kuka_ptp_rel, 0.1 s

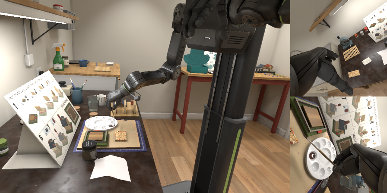R joints -3 14 -27 101 -30 -71 28, 434 -207 102, -1 -45 -89, 100 -4 1, 2, tips 13 32 105, 20 47 105, 6 46 106, -8 34 53, -18 34 48. L joints -58 81 78 131 79 -77 33, 398 375 486, 0 0 -100, -100 0 0, 81, tips 13 10 103, 18 -89 104, 3 -90 105, -11 -90 102, -24 -88 86. Torso joints 886. Base. Camera 667 704 478, -39 -87 -31, -92 39 7

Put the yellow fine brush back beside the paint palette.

R: PTP_REL {A1 -0.69, A2 -0.94, A3 2.26, A4 -0.41, A5 0.15, A6 -0.11, A7 4.07}
R: GRIP(0.4)
L: PTP_REL {A1 0.02, A2 -0.06, A3 0.02, A4 -0.01, A5 0.03, A6 -0.01, A7 -0.07}
